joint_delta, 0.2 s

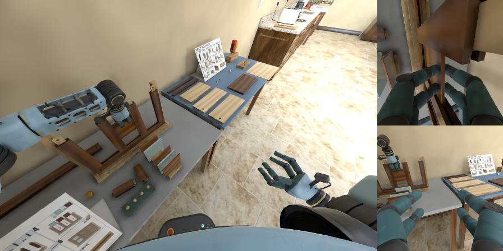R joints -44 119 -57 130 -102 -94 -107, 271 -341 1020, 89 44 -9, 44 -90 -7, 60, tips 19 -38 131, 19 38 131, -19 38 131, -19 -38 131. L joints 86 41 -93 88 64 -84 -91, 590 247 1004, 30 26 -92, 71 58 39, 1, tips 19 10 131, 19 -8 129, -19 -7 129, -19 11 131. Torso joints 770. Base. Camera 129 -13 1466, 63 -10 -77, -16 -99 0

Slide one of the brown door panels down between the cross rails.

R500501499501500499500501t500499501i500500500m500501500r500499500 L474487466481476547521499t500488495i500514493m500511495r500487494 B500500500
